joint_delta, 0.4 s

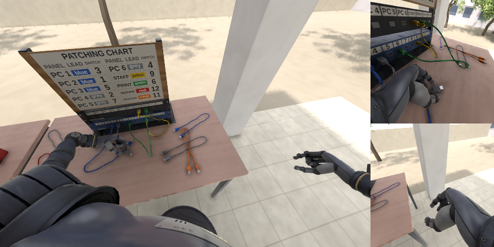R joints -12 41 25 118 73 -69 25, 448 -336 992, 9 64 -77, 99 -14 0, 17, tips 15 25 124, 15 69 126, 6 43 74, -10 40 66, -22 39 60. L joints -22 46 25 76 107 -78 -38, 333 457 835, -15 -68 -72, -97 22 0, 17, tips 15 -24 125, 15 -69 126, 7 -43 74, -10 -40 66, -22 -39 60. Torso joints 754. Base. Head 18 50. Camera 123 24 1462, 61 20 -76, 31 -95 0

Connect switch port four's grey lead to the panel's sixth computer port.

Rt500500500i500500500m500500500r500500500l500500500 L514480481485485518486499t500500500i500500500m500500500r500500500l500500499 B500500500
